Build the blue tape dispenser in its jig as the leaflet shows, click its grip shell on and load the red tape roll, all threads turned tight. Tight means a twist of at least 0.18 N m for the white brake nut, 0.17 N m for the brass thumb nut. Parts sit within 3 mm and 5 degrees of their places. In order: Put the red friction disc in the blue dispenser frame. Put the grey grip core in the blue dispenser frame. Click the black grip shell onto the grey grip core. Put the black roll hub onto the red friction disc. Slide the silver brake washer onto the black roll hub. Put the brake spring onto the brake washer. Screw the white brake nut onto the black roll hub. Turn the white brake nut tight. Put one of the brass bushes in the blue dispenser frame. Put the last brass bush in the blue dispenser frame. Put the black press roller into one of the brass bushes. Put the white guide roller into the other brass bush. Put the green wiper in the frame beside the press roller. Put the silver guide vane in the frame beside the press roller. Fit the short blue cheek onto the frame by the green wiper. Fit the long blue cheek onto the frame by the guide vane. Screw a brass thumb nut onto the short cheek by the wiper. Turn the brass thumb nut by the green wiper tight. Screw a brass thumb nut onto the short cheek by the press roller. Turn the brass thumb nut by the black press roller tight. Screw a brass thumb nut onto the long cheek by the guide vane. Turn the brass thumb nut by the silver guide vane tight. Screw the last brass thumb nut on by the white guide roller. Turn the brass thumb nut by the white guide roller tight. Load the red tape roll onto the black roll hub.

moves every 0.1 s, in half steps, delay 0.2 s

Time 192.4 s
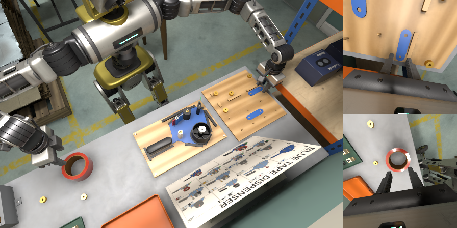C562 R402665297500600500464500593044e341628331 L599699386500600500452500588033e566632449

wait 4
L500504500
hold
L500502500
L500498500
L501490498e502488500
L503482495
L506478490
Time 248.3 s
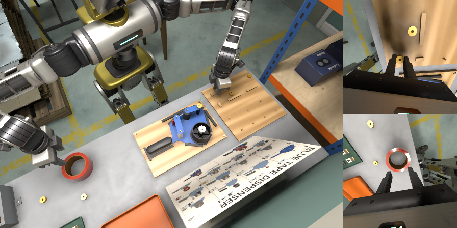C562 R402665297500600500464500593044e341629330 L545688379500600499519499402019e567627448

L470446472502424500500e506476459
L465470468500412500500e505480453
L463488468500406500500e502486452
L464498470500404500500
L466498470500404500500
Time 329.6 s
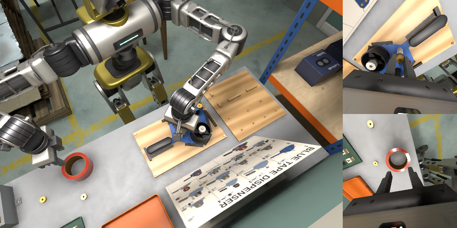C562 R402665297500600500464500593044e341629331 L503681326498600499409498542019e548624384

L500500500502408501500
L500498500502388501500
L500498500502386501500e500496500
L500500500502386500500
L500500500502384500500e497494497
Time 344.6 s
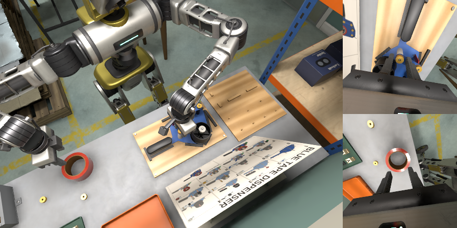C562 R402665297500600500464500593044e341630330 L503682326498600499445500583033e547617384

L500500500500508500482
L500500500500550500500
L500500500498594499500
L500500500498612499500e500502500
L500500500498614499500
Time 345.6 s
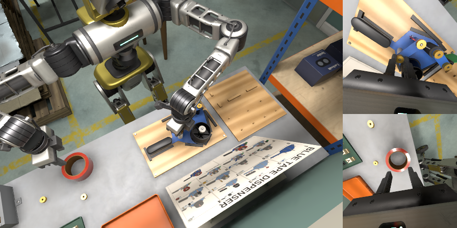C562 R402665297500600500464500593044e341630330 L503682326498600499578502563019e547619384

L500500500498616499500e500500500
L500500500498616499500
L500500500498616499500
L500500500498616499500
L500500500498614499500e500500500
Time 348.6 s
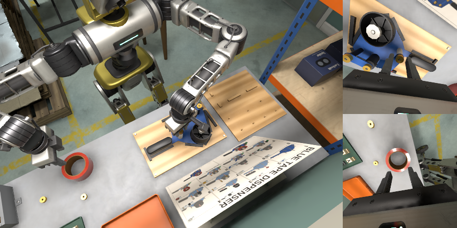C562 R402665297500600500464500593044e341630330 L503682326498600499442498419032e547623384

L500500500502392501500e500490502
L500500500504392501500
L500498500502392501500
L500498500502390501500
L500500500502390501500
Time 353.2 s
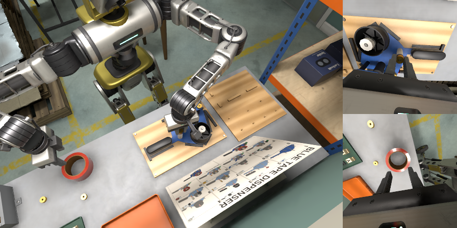C562 R402665297500600500464500593044e341629331 L503682325498600499405497468019e547624384

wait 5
L500496500498544499500
L500496500498580499500e500496502
L500496502498558500500
L500498502500522500500
hold
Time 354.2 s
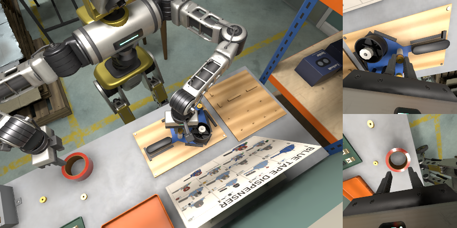C562 R402665297500600500464500593044e341630330 L503682326498600499400498504020e548624384

hold
hold
L500498500500544500500
L500498500498580499500
L500498500498558499500
L500498500500520500500
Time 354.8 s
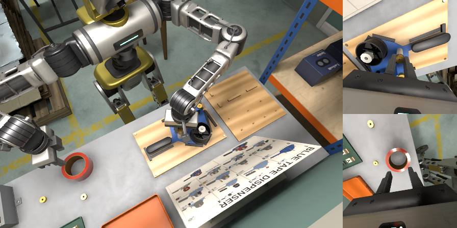C562 R402665297500600500464500593044e341630330 L503682326498600499404498527021e547624384

L502498500500504500500
hold
hold
L500498500500456500512e500494500
L500498500502414501500
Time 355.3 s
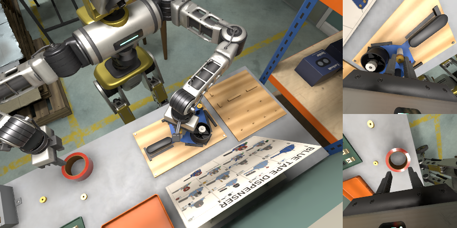C562 R402665297500600500464500593044e341630330 L503682326498600499410498543020e547624384

L499500502502400501500e500496500
L500502500502400501500
L500500500502400501500
L500500500502400501500e497494497
L500500500502400500500
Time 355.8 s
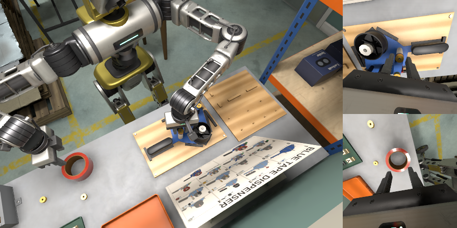C562 R402665297500600500464500593044e341630330 L503682325498600499406497465032e548624384

L500500500502400500500
L498500500502400501500e500494502
Re498500500 L500500500502400501500
L500500500502400501500
L500498500502400501500
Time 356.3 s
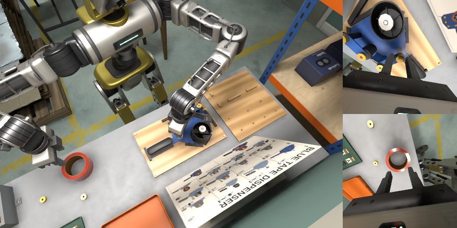C562 R402665297500600500464500593044e341630330 L503682326498600499475498403032e547622384

L500500500502400501500
L500500500502406501500
L500500500502442501500
L500500500500480500500
hold
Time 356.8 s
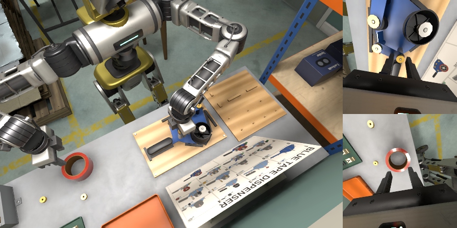C562 R402665297500600500464500593044e341629330 L503682326498600499556500417032e547622384

hold
hold
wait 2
L502502500
hold
hold
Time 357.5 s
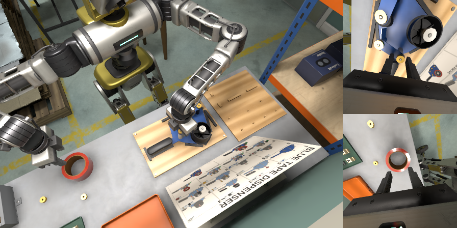C562 R402665297500600500464500593044e341629330 L503682326498600499563500422032e548622384

hold
L498500500500542500468e497498497
L498500500500586500500
L500500500498600499500
L500500500498594499500e500500500
L500500500498560499500
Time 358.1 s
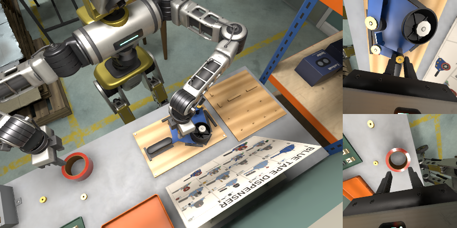C562 R402665297500600500464500593044e341629330 L503682325498600500526500403020e547623384

hold
hold
hold
L500500500500544500500
L500500500498580500500
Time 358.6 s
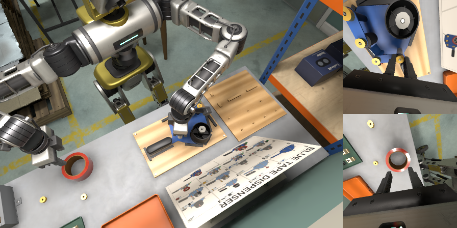C562 R402665297500600500464500593044e341629331 L503682326498600499491499400020e547622384

L500500500498558500500
L502500500500520500500
hold
L500500500
hold
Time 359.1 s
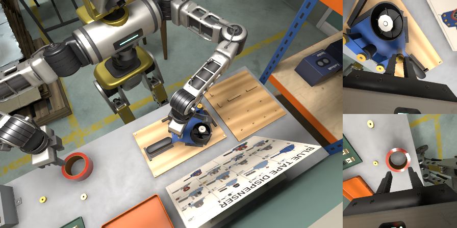C562 R402665297500600500464500593044e341629331 L503682326497600499454498411020e547623384

hold
L500500500500542498500e500492502
L500500500498578499500
L500500500498556500500
L500500500500522500500
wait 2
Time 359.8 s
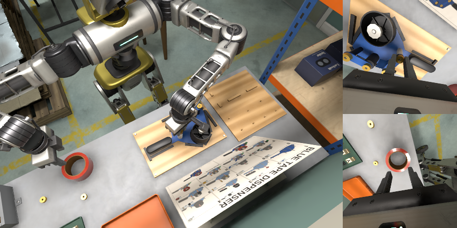C562 R402665297500600500464500593044e341629330 L503682325498600499425498434020e547623384

R500500500500500500540 L500500500500502500515
R500500500500500500540
R500500500500500500540
R500500500500500500527
hold
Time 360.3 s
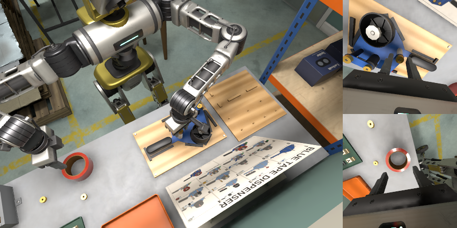C562 R402665297500600500464500593092e341629330 L503682325498600499424498435035e547623384

hold
L500496500
R500502500 L500480500
R500510502 L500458502
R500544502 L509430512
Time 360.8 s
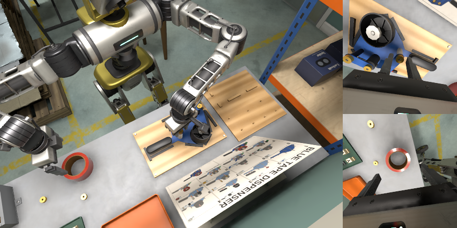C562 R402665297500600500464500593110e341629330 L503681326498600499424498435035e547623384

R500578500 L521416526
R500576500 L544438551e538464552
R500556500 L562470573
R500536502e499506504 L571490585
R500524502 L574498589502500500500
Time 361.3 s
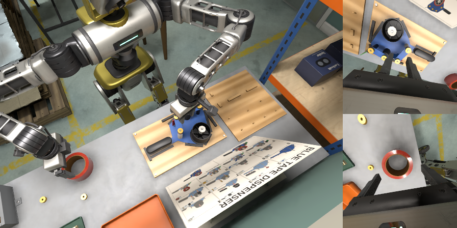C562 R402681297500600500464500593110e340629333 L512664336498600499424498435035e556614395

R500516500 L574500589501500498500
R500510500 L572502589
L572502589e526508611
L574502589e516506613
L573500587e505508610
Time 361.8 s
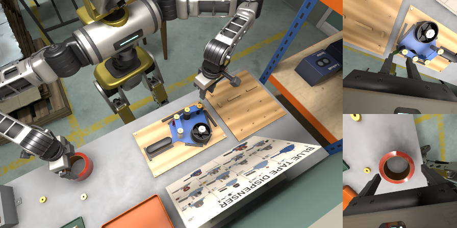C562 R402685297500600500464500593110e340630333 L533664361499600499424498435035e567617425

L571500587501500498500e496514608
L571502585e488514606
L566504580
L550508560502500500500
L532512537
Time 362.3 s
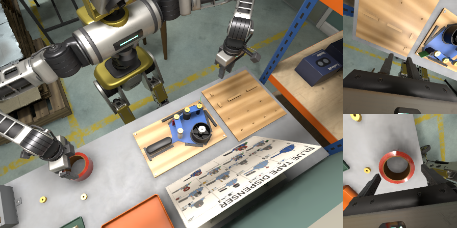C562 R402685297500600500464500593110e340630333 L552664384500600499424499435035e565620455

L515510517
hold
L500500500
hold
R500504498
R500520492
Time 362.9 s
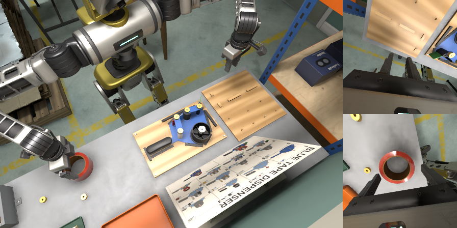C562 R402685297500600500464500593110e340630333 L557666389500600500424500435035e564621461

R500536485
R501544489
R501542496
R500524500
hold
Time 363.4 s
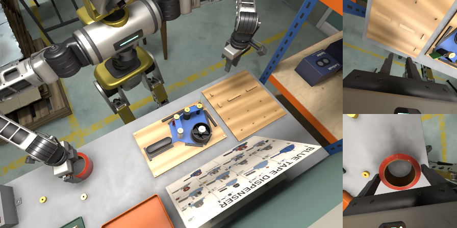C562 R402695295500600500464500593110e341629331 L557666389500600500424500435035e564621461

hold
R500500500500500500484
hold
hold
R500500500
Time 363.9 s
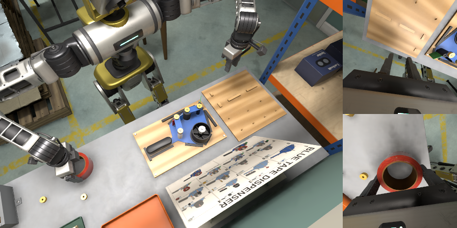C562 R402695295500600500464500593101e341629331 L557666389500600500424500435035e564621461

R500496500500500500492
R500478500
R500454500
R502424500
R507402502
R529402509
R558418516
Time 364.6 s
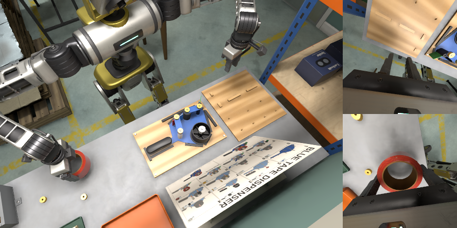C562 R403683295500600500464500593101e341629331 L557666389500600500424500435035e564621461

R586452522
R606482527
R613498529e583460419
R613500531e590458424
R611498530e603458433
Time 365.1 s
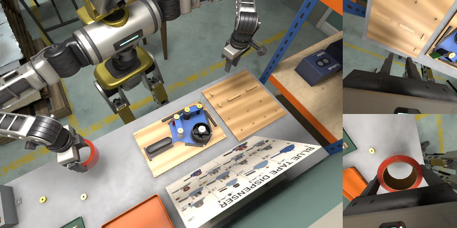C562 R424668301499600500464500593101e356621312 L557666389500600500424500435035e564621461

R613500531500500500500
R613500529
R613500529
R613500529
R613500531e623480488
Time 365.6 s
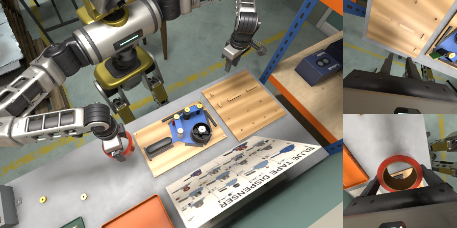C562 R455668309498600500464500593101e388612296 L557666389500600500424500435035e564621461

R613500531
R613498529
R614498527
R614500527500500500500
R615500529
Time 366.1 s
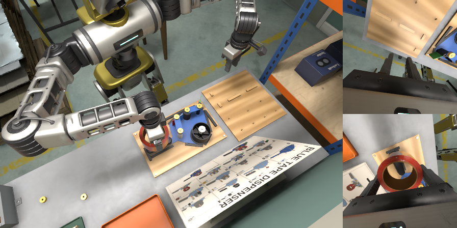C562 R486668318498600500464500593101e421609296 L557666389500600500424500435035e564621461

R613500529498500499500
R610504526
R601508524
R572520515
R539530507
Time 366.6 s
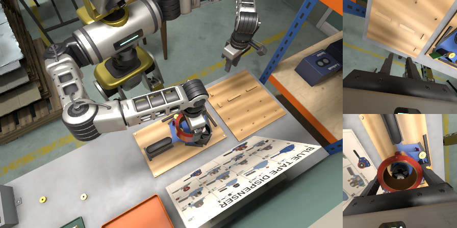C562 R517669326497600499464500593101e451611310 L557666389500600500424500435035e564621461

R516530498
R503524497
R500516498
R500508498
hold
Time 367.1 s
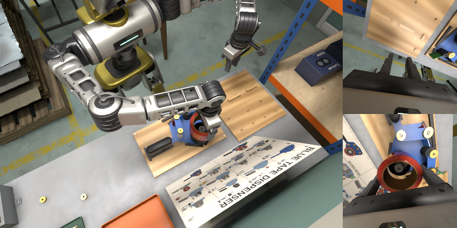C562 R524676328498600499464500593101e455615313 L557666389500600500424500435035e564621461

hold
hold
R500502498
R499504496
R499508494
R499510496
